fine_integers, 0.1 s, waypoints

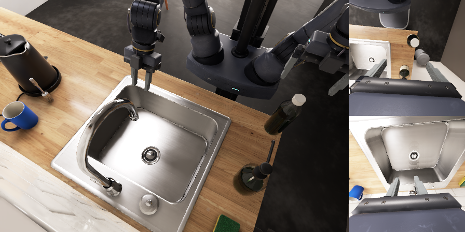R 509 -229 1099, 37 1 -93, -1 100 0, 40. L 382 230 1235, 0 0 -100, 0 100 0, 110. Camera 844 84 1635, -44 -24 -86, -47 88 0
50940,-22874,109892,-103,27630,61,4031,38182,23022,123495,-12,-31398,-13,11000

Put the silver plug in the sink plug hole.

52679,-20481,108517,-145,27013,80,4031,38150,22999,123518,-12,-31406,-6,11000
